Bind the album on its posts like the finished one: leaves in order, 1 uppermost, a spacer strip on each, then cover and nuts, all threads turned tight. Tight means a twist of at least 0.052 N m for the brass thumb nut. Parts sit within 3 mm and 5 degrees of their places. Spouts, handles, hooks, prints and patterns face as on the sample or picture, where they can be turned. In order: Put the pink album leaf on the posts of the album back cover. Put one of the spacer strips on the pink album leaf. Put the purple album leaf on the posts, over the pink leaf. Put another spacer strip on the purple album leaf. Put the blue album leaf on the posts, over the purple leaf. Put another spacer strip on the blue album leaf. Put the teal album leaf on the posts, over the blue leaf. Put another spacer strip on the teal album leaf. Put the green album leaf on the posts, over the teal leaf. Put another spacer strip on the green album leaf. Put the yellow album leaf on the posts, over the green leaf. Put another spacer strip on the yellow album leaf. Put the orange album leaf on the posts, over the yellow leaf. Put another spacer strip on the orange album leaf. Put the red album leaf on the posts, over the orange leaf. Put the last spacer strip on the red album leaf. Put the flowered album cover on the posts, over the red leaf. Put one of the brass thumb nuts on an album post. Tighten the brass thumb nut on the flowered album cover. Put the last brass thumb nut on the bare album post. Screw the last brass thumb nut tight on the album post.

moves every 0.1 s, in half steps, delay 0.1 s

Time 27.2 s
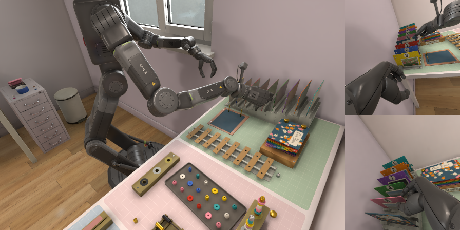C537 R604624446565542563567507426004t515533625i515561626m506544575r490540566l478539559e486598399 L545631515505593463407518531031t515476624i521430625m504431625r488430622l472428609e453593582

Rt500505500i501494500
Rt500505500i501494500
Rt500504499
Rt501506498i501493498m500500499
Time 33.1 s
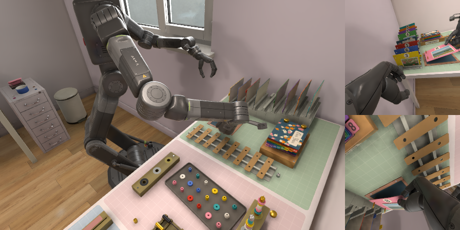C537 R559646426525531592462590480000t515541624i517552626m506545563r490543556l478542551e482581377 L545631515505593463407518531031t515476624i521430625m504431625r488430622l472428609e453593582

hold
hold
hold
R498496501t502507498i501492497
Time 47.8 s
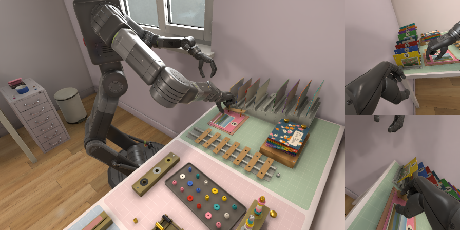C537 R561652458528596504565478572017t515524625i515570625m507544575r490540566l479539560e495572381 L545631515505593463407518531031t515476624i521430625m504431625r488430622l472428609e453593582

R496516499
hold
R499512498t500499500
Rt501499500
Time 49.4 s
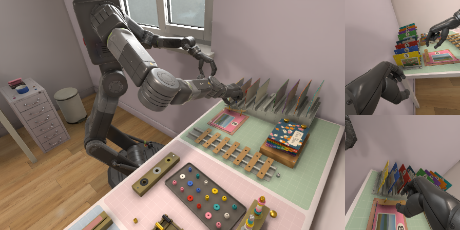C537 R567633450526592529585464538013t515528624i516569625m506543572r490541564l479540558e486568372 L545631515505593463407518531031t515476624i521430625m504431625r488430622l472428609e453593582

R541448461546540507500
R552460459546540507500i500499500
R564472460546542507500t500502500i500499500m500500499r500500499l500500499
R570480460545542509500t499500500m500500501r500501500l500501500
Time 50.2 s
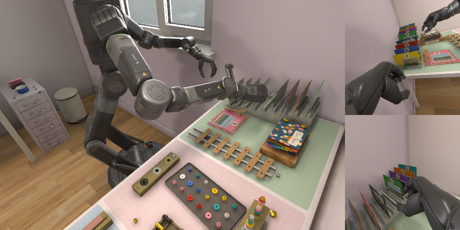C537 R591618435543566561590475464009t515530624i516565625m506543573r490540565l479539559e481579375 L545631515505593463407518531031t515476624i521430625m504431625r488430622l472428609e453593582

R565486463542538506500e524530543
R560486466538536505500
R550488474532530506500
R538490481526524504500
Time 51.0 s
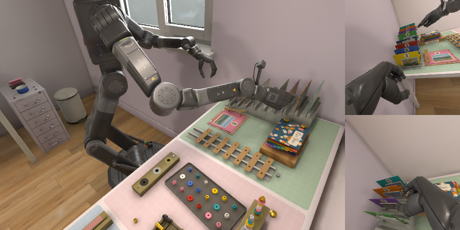C537 R612614424564543564568506427009t515529624i515565625m506543574r490540566l479539560e489588389 L545631515505593463407518531031t515476624i521430625m504431625r488430622l472428609e453593582

R498498501
hold
hold
hold
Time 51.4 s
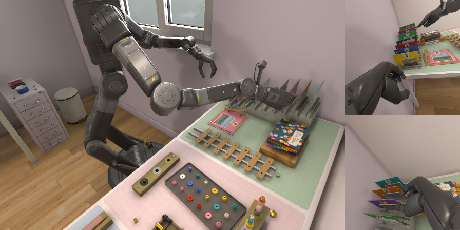C537 R612614424565542563567507426009t515529624i515565625m506543574r490540566l479539560e489588390 L545631515505593463407518531031t515476624i521430625m504431625r488430622l472428609e453593582

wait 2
R484486490
R470480478t500497500i500503500
R467482477492494498500t500495500i500505500
R469494490486486498500i500504500
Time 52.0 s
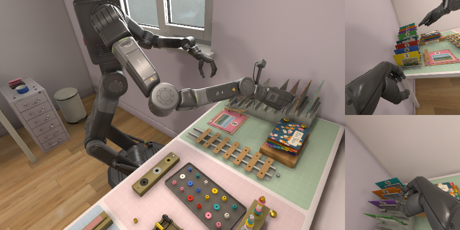C537 R610612422565543563567507426010t515529624i515565625m506543574r490540566l479539560e487587387 L545631515505593463407518531031t515476624i521430625m504431625r488430622l472428609e453593582

R474502504476478496500t500497500
R476512514470472495500
R474518522463466493500
R471520526459462492500
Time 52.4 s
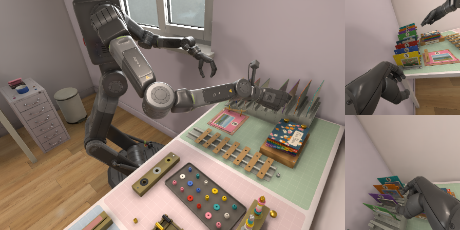C537 R605613421557550565577495436017t515524624i515569625m506543574r490540566l479539560e485583380 L545631515505593463407518531031t515476624i521430625m504431625r488430622l472428609e453593582

R466520528455460491500
R466520528455458491500
R465522530454458493500
R468522529454458493500
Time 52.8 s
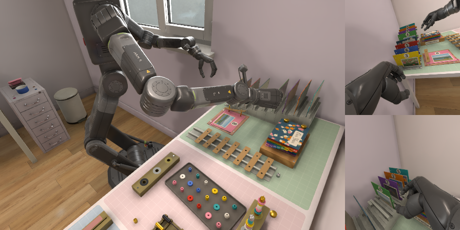C537 R598619427544566561590474464017t515524624i515569625m506543574r490540566l479539560e486575375 L545631515505593463407518531031t515476624i521430625m504431625r488430622l472428609e453593582

R467522531454458493500
R468522529453458490500
R465522530455458491500
R465524532454458493500
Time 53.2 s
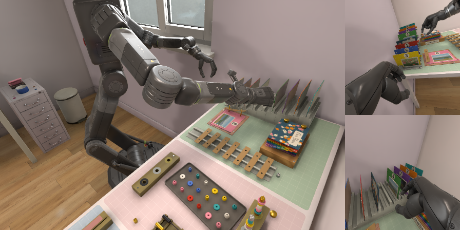C537 R592625432532582548593463501017t515524624i515569625m506543574r490540566l479539560e490566373 L545631515505593463407518531031t515476624i521430625m504431625r488430622l472428609e453593582

R465524532454458493500
R465524532454458493500
R463526532454460493500
R465524530458462494500
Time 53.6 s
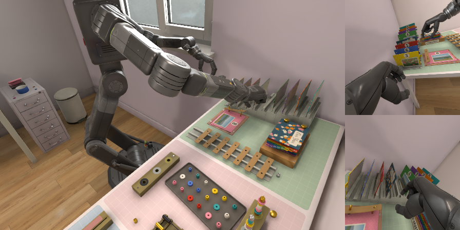C537 R585630437527592528584464540017t515524624i515569625m506543574r490540566l479539560e496557374 L545631515505593463407518531031t515476624i521430625m504431625r488430622l472428609e453593582

R469522525463466493500
R474518520468472494500
R480526515478480497500
R487534511486486498500
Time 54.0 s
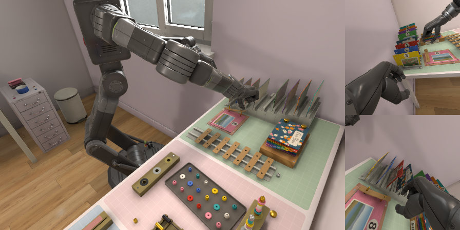C537 R579635441527596509570474567017t515524624i515569625m506543574r490540566l479539560e502551378 L545631515505593463407518531031t515476624i521430625m504431625r488430622l472428609e453593582

R491542504492494500500
R495538503
R496532501
R498526501
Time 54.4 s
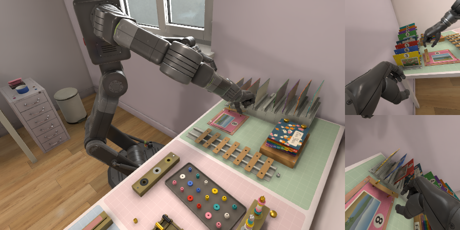C537 R578643442528596504565478572017t515524624i515569625m506543574r490540566l479539560e504554381 L545631515505593463407518531031t515476624i521430625m504431625r488430622l472428609e453593582

R498522501
R498520501
R498522501
R496528499
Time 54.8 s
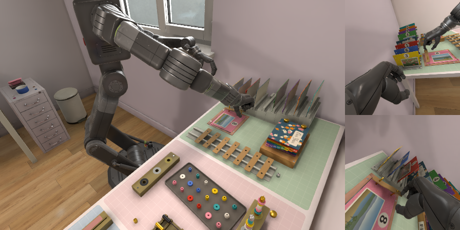C537 R578647443528596505565477572017t515524624i515569625m506543574r490540566l479539560e503559382 L545631515505593463407518531031t515476624i521430625m504431625r488430622l472428609e453593582

R500524502
R498520500
R498510501
hold
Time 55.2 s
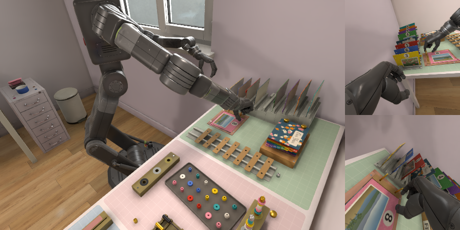C537 R578653442527596504565478572017t515524624i515569625m506543574r490540566l479539560e502563383 L545631515505593463407518531031t515476624i521430625m504431625r488430622l472428609e453593582

hold
hold
R498478501
R498460501t500502500i500497500
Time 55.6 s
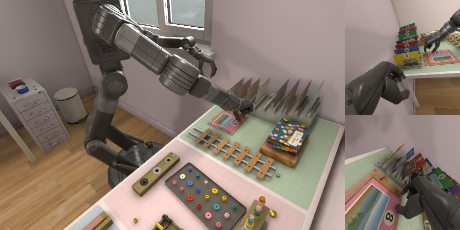C537 R578654442528596504565478572017t515524624i515569625m506543574r490540566l479539560e502564384 L545631515505593463407518531031t515476624i521430625m504431625r488430622l472428609e453593582

R500444500502502499500i500498500l500500499
R499444498504504501500m500500499r500500499
R501450494512510503500t500504500i500496500m500501500r499500500
R505458489520516503500t500501500i500498500m500500499r500500499
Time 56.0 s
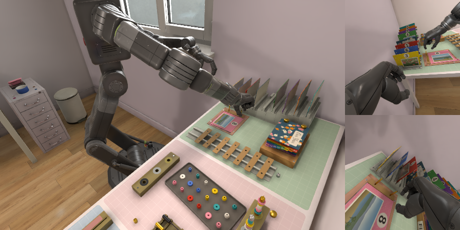C537 R578645442528596505566477571014t515526624i515568626m506543574r490540566l478539559e503557381 L545631515505593463407518531031t515476624i521430625m504431625r488430622l472428609e453593582

R506462485528524505500t500501500i500498500m500500501r500500501l501500501
R509456480533530506500t500501500i500498500m500500501r500501500l501500500
R510448476539536508500m500500499r500500499l500500499
R510446476542538506500m500501500r499500500l500501500
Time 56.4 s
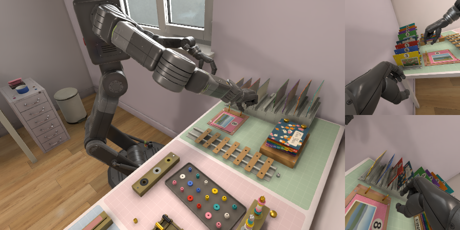C537 R580637440526595518577469555011t515528624i515565626m506543574r490540566l479539560e498557376 L545631515505593463407518531031t515476624i521430625m504431625r488430622l472428609e453593582

R513446474544540507500t500501500m500500501r500500501l500500501e459520475
R517450473544540507500m500500501r500500501l500500501
R527456476546540507500i500501500
R533464477546540507500
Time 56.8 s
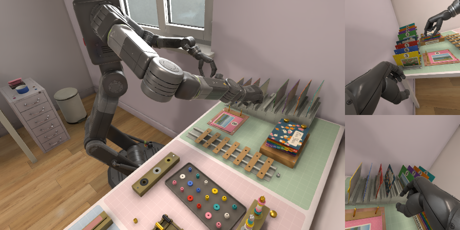C537 R583626435528588538590462521009t515529624i515564626m506544575r490540566l479539560e490561370 L545631515505593463407518531031t515476624i521430625m504431625r488430622l472428609e453593582

R540474479546542507500
R544480480544542507500
R549482479544540507500
R549482479546540507500
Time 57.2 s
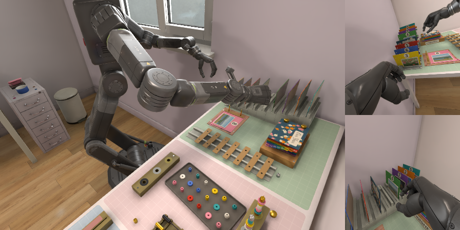C537 R591620431537575555593467483010t515529624i516565626m506544574r490540566l478539560e486569372 L545631515505593463407518531031t515476624i521430625m504431625r488430622l472428609e453593582

R548484481545540509500
R548484483543542509500
R545484485542540506500
R541488486538536505500e512538540
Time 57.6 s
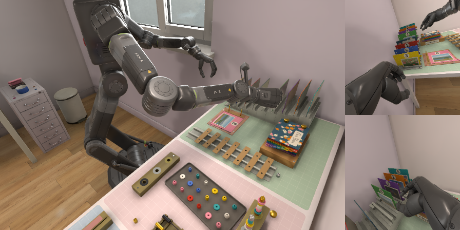C537 R602617427549559564585483450010t515529624i516565626m506544574r490540566l478539560e487579378 L545631515505593463407518531031t515476624i521430625m504431625r488430622l472428609e453593582

R534488486533530506500
R529486491528526505500
R520490495520520503500
R513492497514514502500
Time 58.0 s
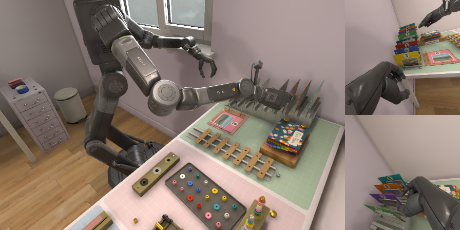C537 R610615424561546565572502431010t515529624i516565626m506544574r490540566l478539560e489585385 L545631515505593463407518531031t515476624i521430625m504431625r488430622l472428609e453593582

R507494498
hold
hold
hold
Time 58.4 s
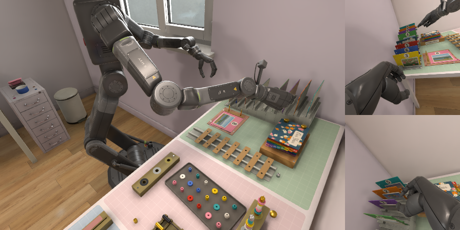C537 R612614424565542563568507427010t515529624i516565626m506544574r490540566l478539560e490586388 L545631515505593463407518531031t515476624i521430625m504431625r488430622l472428609e453593582

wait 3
R507502512
R517508521
R524512529500502500500
R524512527
